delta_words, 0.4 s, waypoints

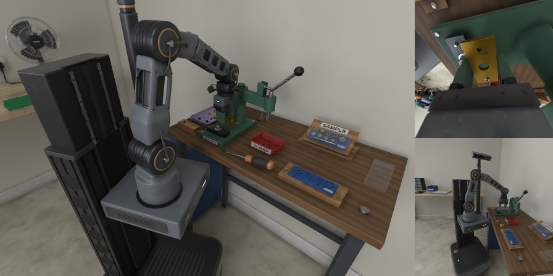R 69 421 840, 0 100 0, 69 0 73, 48. Base. Camera 1345, -1 53 85, 100 1 0

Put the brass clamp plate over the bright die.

R left 30 down 5 near 31 tipaway 0 close 10 B500500500
